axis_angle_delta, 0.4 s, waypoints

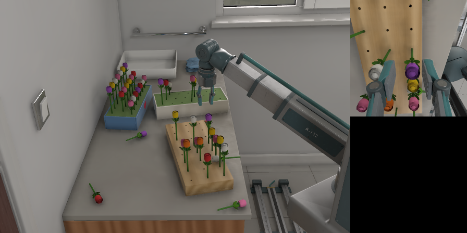R 625 243 239, 9 -3 -100, -34 -94 0, 34. Base. Camera -567 1048 983, 76 -42 -49, -50 -87 -3

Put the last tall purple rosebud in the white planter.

position: -3.4 0.5 -1.3; rotation: 0.16 0.98 -0.07 0.3
